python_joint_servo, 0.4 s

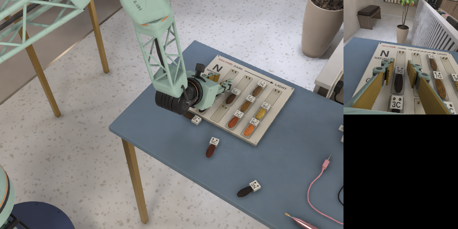R joints -51 60 112 -43 -51 6, 471 824 50, 1 84 -54, 100 0 1, 40. Torso joints 227. Camera 914 -45 1082, -38 49 -78, 81 58 -3
arm.servo_j([-0.887, 1.046, 1.953, -0.744, -0.891, 0.108])
arm.gripper.move(0.040)
torso.move(0.227)

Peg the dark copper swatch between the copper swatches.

arm.servo_j([-0.792, 1.002, 1.994, -0.906, -0.898, 0.132])
